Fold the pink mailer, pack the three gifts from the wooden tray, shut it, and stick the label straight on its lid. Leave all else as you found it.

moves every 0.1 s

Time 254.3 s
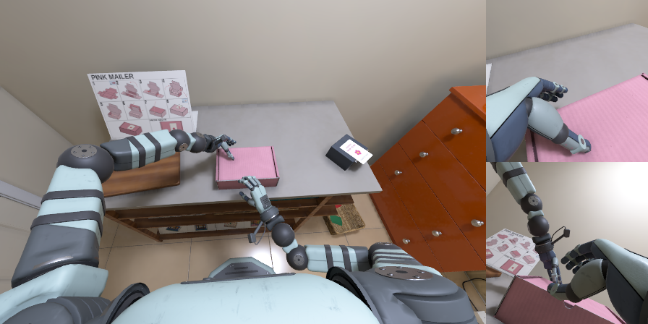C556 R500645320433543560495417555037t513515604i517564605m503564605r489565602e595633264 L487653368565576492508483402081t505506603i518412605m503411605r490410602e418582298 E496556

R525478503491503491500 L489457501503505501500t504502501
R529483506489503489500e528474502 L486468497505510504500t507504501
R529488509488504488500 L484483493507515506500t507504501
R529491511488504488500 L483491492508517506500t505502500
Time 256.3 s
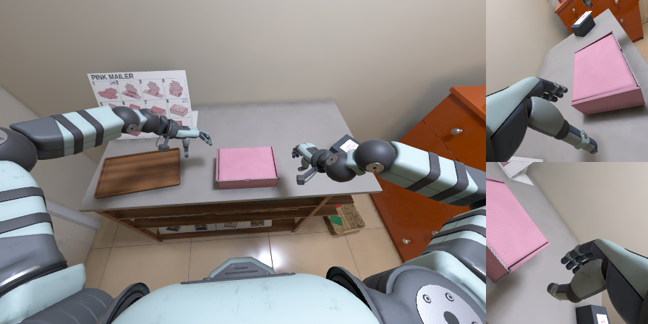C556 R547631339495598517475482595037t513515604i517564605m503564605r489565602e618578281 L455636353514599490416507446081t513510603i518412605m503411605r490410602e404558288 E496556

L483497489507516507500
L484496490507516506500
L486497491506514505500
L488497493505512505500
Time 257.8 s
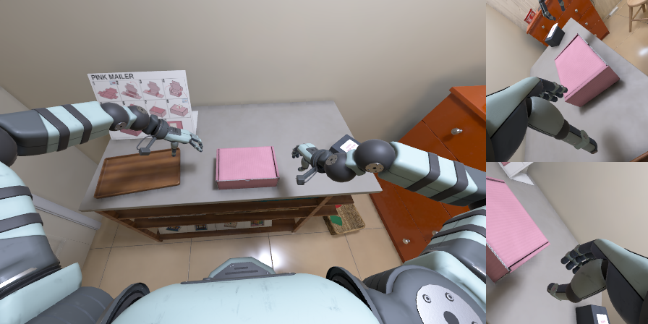C556 R547631339496598517475482595037t513515604i517564605m503564605r489565602e618578281 L447635349501600500404501472081t513510603i518412605m503411605r490410602e404552285 E496556

R503499500500503501500
R507498500501506502500
R513497501502511503500
R518496502502515504500
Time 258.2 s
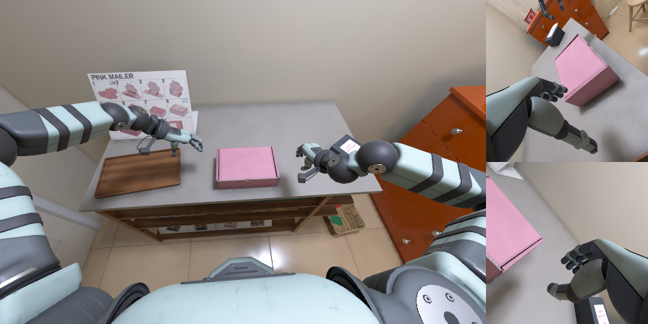C556 R551630340494598519487480597037t513515604i517564605m503564605r489565602e618577280 L447635349501600500404501472081t513510603i518412605m503411605r490410602e404552285 E496556

R520495503502517505500
R521495503503517506500
R522495503503518506500
R523495502503519506500
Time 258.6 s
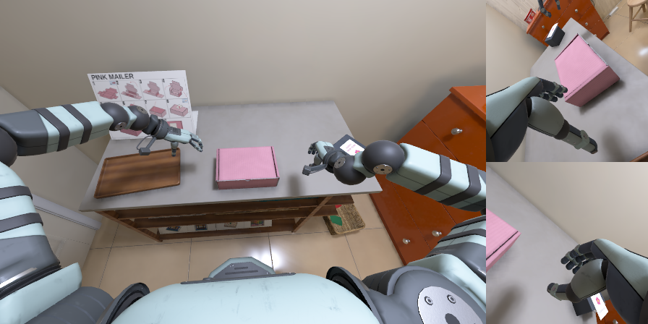C556 R560628342491597524514477596037t513515604i517564605m503564605r489565602e620576278 L447635349501600500404501472081t513510603i518412605m503411605r490410602e404552285 E496556

R522495503503518505500
R521495503503518505500 L500500499
R521496503503518506500
R522496503502518506500e498491506
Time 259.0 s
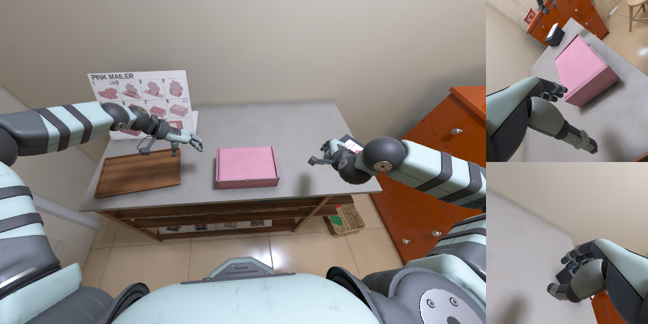C556 R568627344490595530537476590037t513515604i517564605m503564605r489565602e619575279 L447635349501600500404501472081t513510603i518412605m503411605r490410602e404552285 E496556

R523497503502518507500e499491503
R523497504502517508500e501491499
R523499503501517509500e501494496
R524499503501517510500e503494495
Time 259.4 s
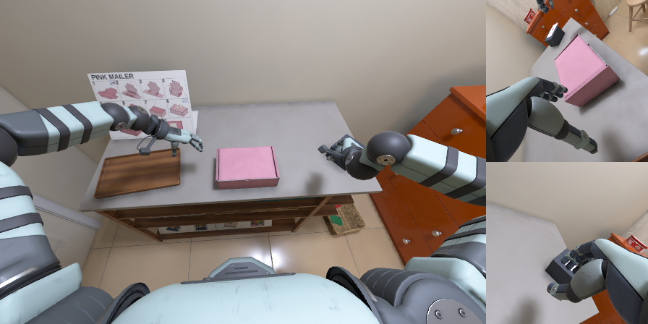C556 R579626347487593535563481575037t513515604i517564605m503564605r489565602e620572278 L447635349501600500404501472081t513510603i518412605m503411605r490410602e404552285 E496556

R524499503501516510500e504493494
R524499503501516510500
R523499503501516510500
R523500503500516510500
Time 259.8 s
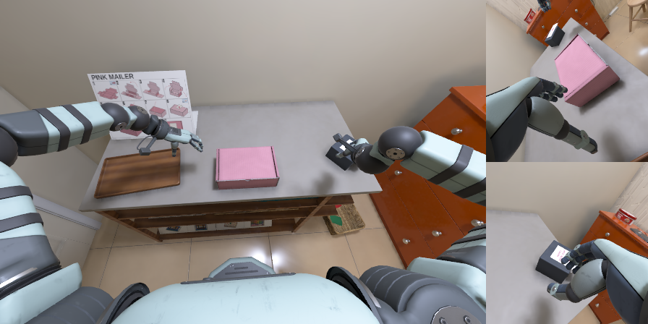C556 R589626349482590539581491558037t513515604i517564605m503564605r489565602e622570274 L447635349501600500404501472081t513510603i518412605m503411605r490410602e404552285 E496556

R523500504500516510500
R523500504501516511500
R523500503501516511500
R523501503500515511500
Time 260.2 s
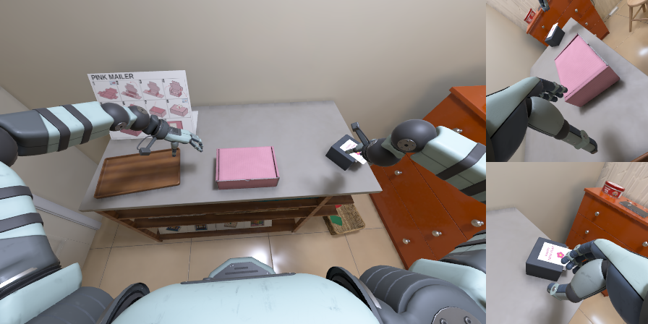C556 R597626351478587543591503541037t513515604i517564605m503564605r489565602e623570272 L447635349501600500404501472081t513510603i518412605m503411605r490410602e404552285 E496556

R522502503499514512500
R521503503498514512500
R521504503498514513500
R521504503498514513500
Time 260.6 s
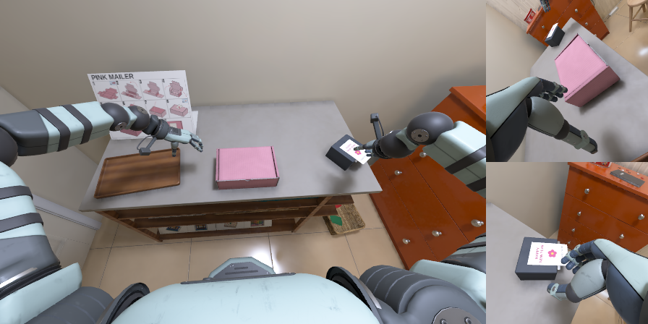C556 R607628353470583547595524518037t513515604i517564605m503564605r489565602e623571270 L447635349501600500404501472081t513510603i518412605m503411605r490410602e403552285 E496556

R522504502498514513500
R521504502498514513500
R520505503498514513500
R520505503497514513500
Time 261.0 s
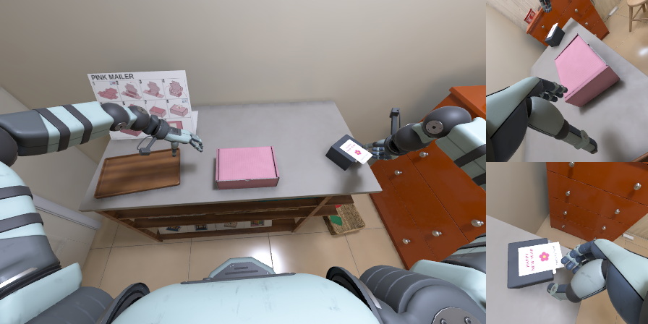C556 R615630355465579550591542498037t513515604i517564605m503564605r489565602e623571270 L447635349501600500404501472081t513510603i518412605m503411605r490410602e403552286 E496556

R518506502497514512500
R518507502496514512500
R515508502495513512500
R515508502494513513500
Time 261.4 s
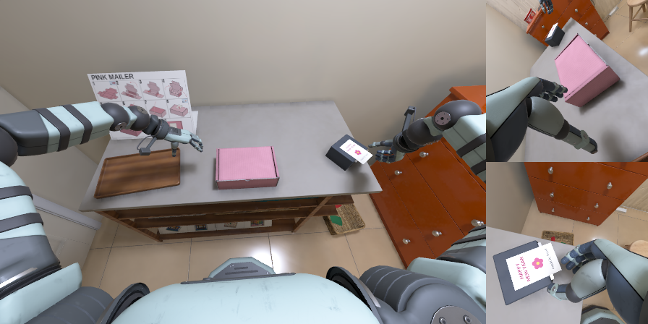C556 R623634357461576552579556478037t513515604i517564605m503564605r489565602e621570274 L447635349501600500404501472081t513510603i518412605m503411605r490410602e403552285 E496556

R514509502494513513500
R513510501494512513500
R513511501494513513500
R513510500493513512500e480497531
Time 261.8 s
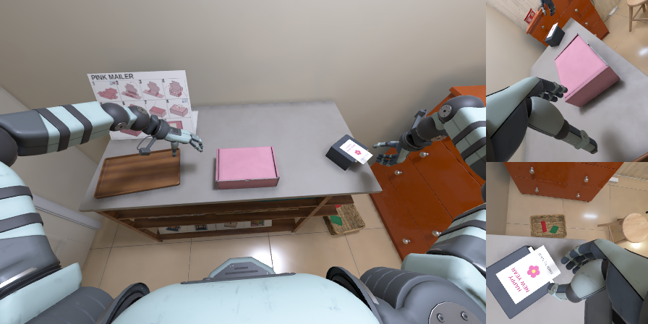C556 R628638358456573553561567458037t513515604i517564605m503564605r489565602e617570282 L447635349501600500404501472081t513510603i518412605m503411605r490410602e403552285 E496556

R512509500494511511500e474499534
R510505501495510509500e471502536
R507505499496508507500e474506531
R504501500498505504500e479506522
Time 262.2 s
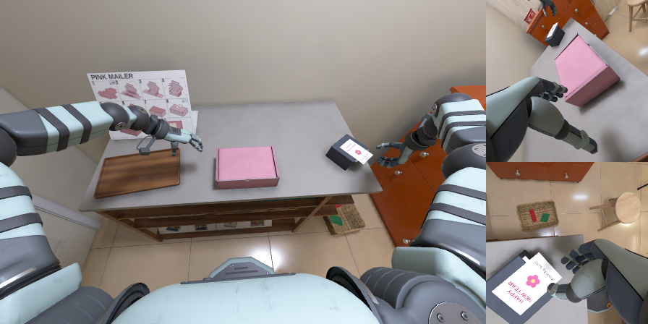C556 R632641359454571553548570447037t513515604i517564605m503564605r489565602e606570295 L447635349501600500404501472081t513510603i518412605m503411605r490410602e403551285 E496556

R501499499e487505512
Re494503506
hold
hold
hold
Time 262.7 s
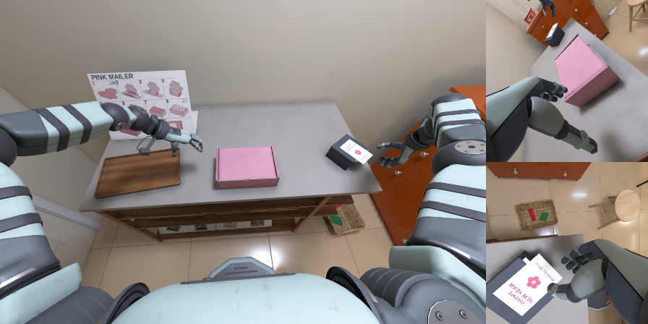C556 R633641359454571553546570446037t513515604i517564605m503564605r489565602e604571298 L447635349501600500404501472081t513510603i518412605m503411605r490410602e403552285 E496556

hold
R498499497
R497498497
hold
hold
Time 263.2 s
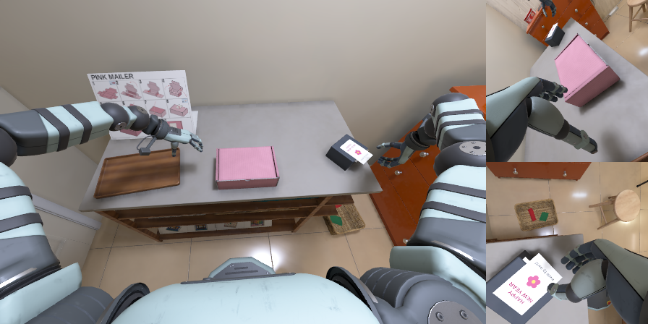C556 R632641359454571553546570446037t513515604i517564605m503564605r489565602e604571297 L447635349501600500404501472081t513510603i518412605m503411605r490410602e403552285 E496556

hold
R498502498
R497507499
R497512501
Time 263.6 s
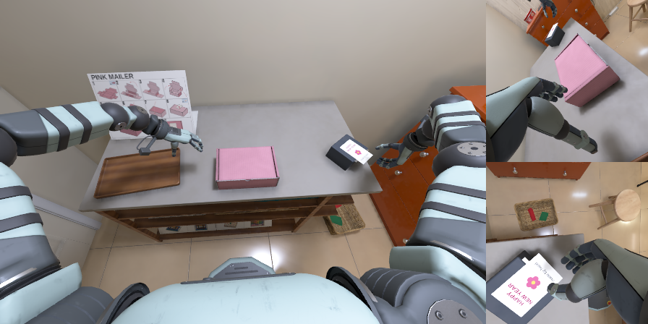C556 R632643359454571553546570446037t513515604i517564605m503564605r489565602e604572297 L447635349501600500404501472081t513510603i518412605m503411605r490410602e403552285 E496556

R496517503501499500500
R495519504
R494519505
R493516506
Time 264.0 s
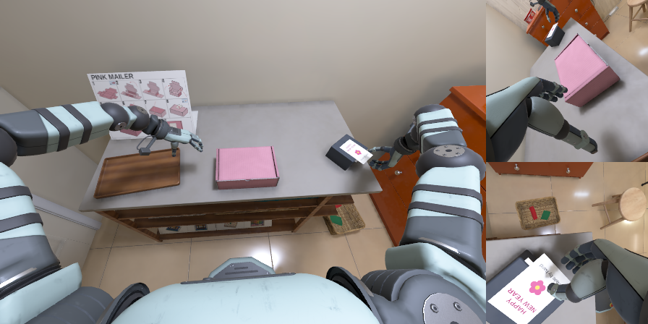C556 R631650361453571553546571447037t513515604i517564605m503564605r489565602e601577299 L447635349501600500404501472081t513510603i518412605m503411605r490410602e403552285 E496556

R493513506
R493508505
R495505502
R497501500
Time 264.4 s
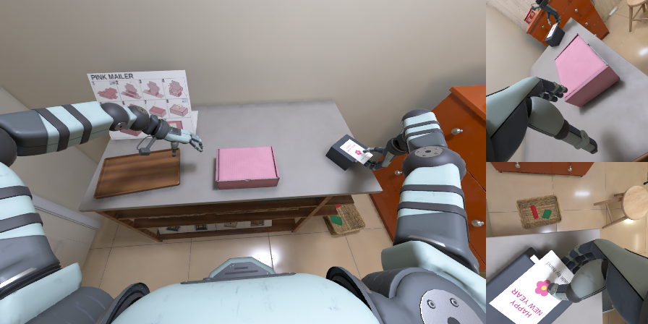C556 R629655364454571553546571447037t513515604i517564605m503564605r489565602e598581302 L447635349501600500404501472081t513510603i518412605m503411605r490410602e403552285 E496556

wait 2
R498499498t500501500i500498500m500498500r500499500
Rt500504500i500495500m500495500r500495500
hold
Rt500504500i500495500m500495500r500495500
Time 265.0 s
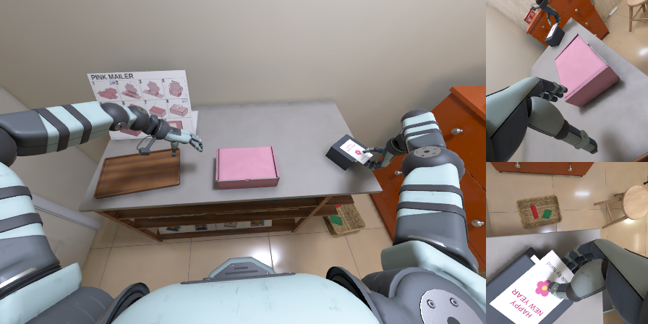C556 R629655364454571554546571447032t513516604i517561605m503561605r489562602e598581302 L447635349501600500404501472081t513510603i518412605m503411605r490410602e403552285 E496556

Rt500504500i500495500m500495500r500496500
Ri500495500m500495500r500496500
Rt500503500i500495500m500495500r500496500
Rt500504500i500495500m500495500r500496500
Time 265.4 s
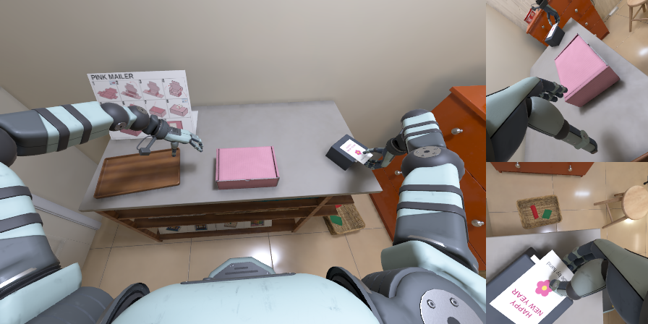C556 R629655364454571553546571447021t513521604i517554605m503554605r489556602e598581302 L447635349501600500404501472081t513510603i518412605m503411605r490410602e403552285 E496556

Ri500495500m500495500r500496500
Rt500504500i500495500m500495500r500496500
Rt500504500i500495500m500495500r500496500
Rt499504500i500494500m500495500r500496500
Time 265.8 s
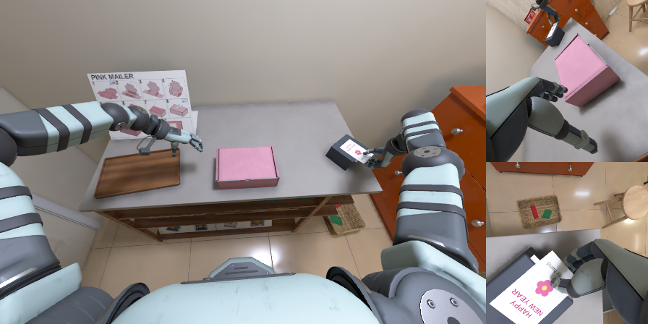C556 R629655364454571553546571447013t513524604i517549605m503549605r489552602e598581302 L447635349501600500404501472081t513510603i518412605m503411605r490410602e403552285 E496556

Rt499504500i500494500m500495500r500495500
Rt500504500i500494500m500495500r500495500
Rt500504500r500495500
Rt500505500r500495500
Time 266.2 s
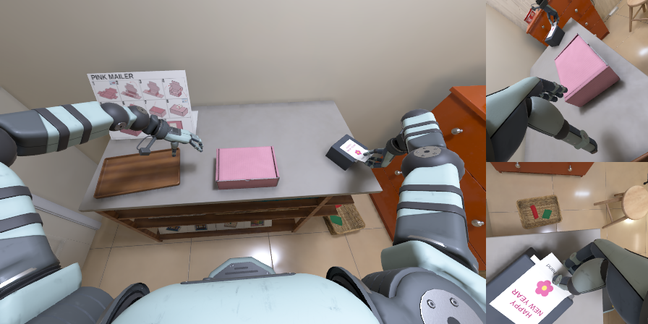C556 R629655364454571554546571447003t513528604i518544606m503543606r489547602e598581302 L447635349501600500404501472081t513510603i518412605m503411605r490410602e403552285 E496556

Rt501505499i500496499m500499499r500493500
Rt501510496i500495498m500498498r500493500
Rt502515494i499492497m500497498
Ri499493497
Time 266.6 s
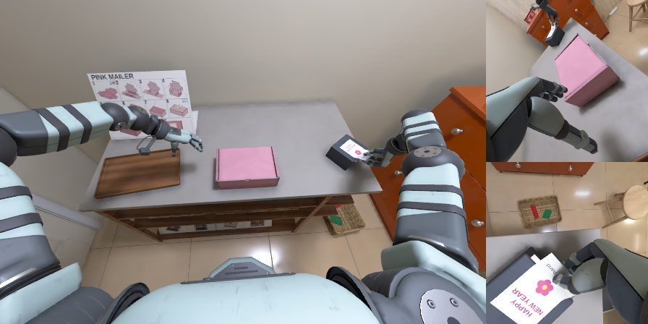C556 R629655364453570554546571447000t513530604i518540605m503541604r489539602e598581302 L447635349501600500404501472081t513510603i518412605m503411605r490410602e404552285 E496556

Rt501514495i499493497m501497499
hold
Rm500499500
Ri499495498
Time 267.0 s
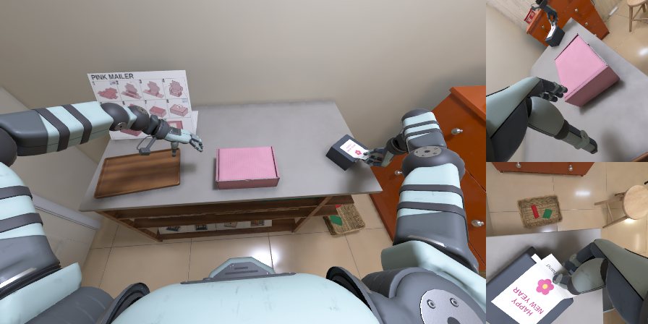C556 R629654365453570554546571447000t513529604i517538604m504539604r489538602e598581302 L447635349501600500404501472081t513510603i518412605m503411605r490410602e404552285 E496556

hold
hold
hold
hold
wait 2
